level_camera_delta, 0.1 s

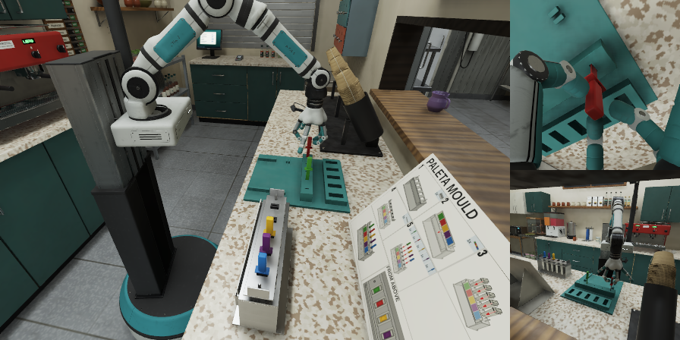R 222 448 912, 0 100 0, 98 0 -19, 30, tips 0 -23 133, 113 -37 129, 13 19 133, -14 19 133, -113 -36 129. Base. Camera 561, 0 54 84, 100 0 0

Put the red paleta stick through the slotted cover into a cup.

R500500500500501500490t500505500i500500500m497495499r503495499l500500500 B500500500
